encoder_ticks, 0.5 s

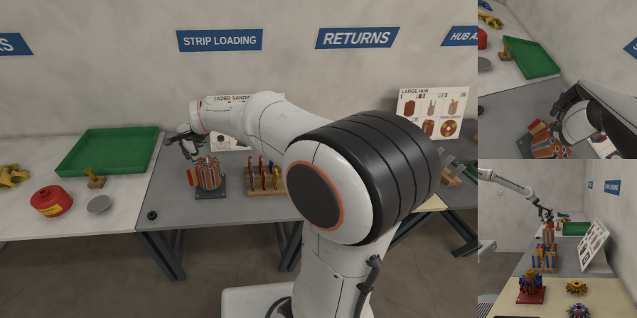R joints -24 7 108 -2 30 -14, 605 281 220, 2 2 -100, 89 46 3, 16, tips 22 48 176, 34 85 178, 9 86 178, -14 57 93, -31 56 85. Torso joints 505. Base. Camera 23 150 756, 72 -6 -69, -9 -100 0
1772,2133,3281,2023,2384,1886,16,22,48,176,34,85,178,9,86,178,-14,57,93,-31,56,85,505,0,0,2048

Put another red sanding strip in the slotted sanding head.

1933,2156,3222,2295,2581,1276,16,22,48,176,34,85,178,8,86,178,-14,57,93,-30,56,84,505,0,0,2048
